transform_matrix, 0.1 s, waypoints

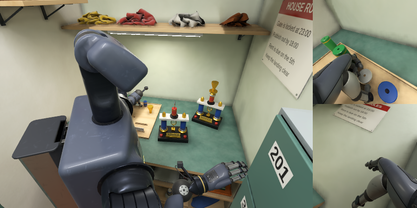R 469 -83 1013, 84 -2 -54, 54 -2 84, 96, tips 15 -12 123, 21 106 124, 4 106 125, -13 107 122, -28 104 102. L 256 820 812, 26 15 -95, 51 -86 0, 31, tips 16 -15 108, 16 -79 109, 6 -44 74, -10 -41 66, -21 -39 60. Base. Camera 78 -360 1602, 24 80 -55, 96 -29 -1
right matrix: 0.028 0.536 0.844 0.469 1.000 -0.015 -0.024 -0.083 0.000 0.844 -0.536 1.013; gripper: 0.096; thumb: 0.015 -0.012 0.123; index: 0.021 0.106 0.124; middle: 0.004 0.106 0.125; ring: -0.013 0.107 0.122; little: -0.028 0.104 0.102
left matrix: 0.823 0.507 0.256 0.256 0.484 -0.862 0.151 0.820 0.297 0.000 -0.955 0.812; gripper: 0.031; thumb: 0.016 -0.015 0.108; index: 0.016 -0.079 0.109; middle: 0.006 -0.044 0.074; ring: -0.010 -0.041 0.066; little: -0.021 -0.039 0.060
base: 0.000 0.000 0.000

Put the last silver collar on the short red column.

right matrix: 0.027 0.540 0.841 0.469 1.000 -0.017 -0.021 -0.083 0.003 0.842 -0.540 1.013
left matrix: 0.826 0.502 0.256 0.255 0.479 -0.865 0.150 0.820 0.297 -0.001 -0.955 0.813; gripper: 0.025; thumb: 0.016 -0.019 0.107; index: 0.016 -0.074 0.108; middle: 0.006 -0.044 0.075; little: -0.021 -0.039 0.059
